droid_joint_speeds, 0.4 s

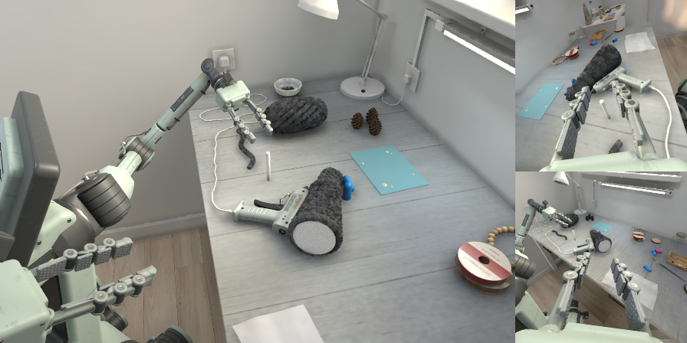R joints 86 26 -29 120 -80 79 28, 384 60 336, 15 90 -40, 96 -23 -17, 43. L joints 122 136 -73 94 -51 95 -54, 220 614 159, 85 -37 -39, -42 -91 -5, 43. Torso joints 172. Camera 687 -90 718, -43 64 -64, 84 53 -4

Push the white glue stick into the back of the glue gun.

[0.25, -0.33, -0.31, -0.40, 0.02, 0.14, -0.03, 0.63, -0.11, -0.06, -0.23, -0.43, -0.19, 0.33, -0.53, 0.63, 0.004]
